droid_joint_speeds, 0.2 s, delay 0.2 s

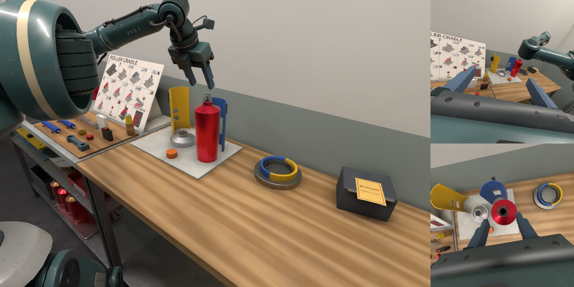R joints 85 -15 67 133 -75 -98 113, 297 -496 281, 32 -35 -88, -73 -68 1, 57. L joints 23 34 -4 117 -71 68 -37, 425 114 326, 18 -98 -7, -98 -18 9, 110. Torso joints 407. Base. Camera -398 -381 461, 86 -20 -48, -21 -98 2

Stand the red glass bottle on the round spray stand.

[-0.17, 0.02, 0.29, -0.12, 0.35, 0.18, 0.09, 0.55, 0.00, 0.00, 0.00, 0.00, 0.00, 0.00, 0.00, 0.00, 0.000, 0.000, 0.000, 0.00]
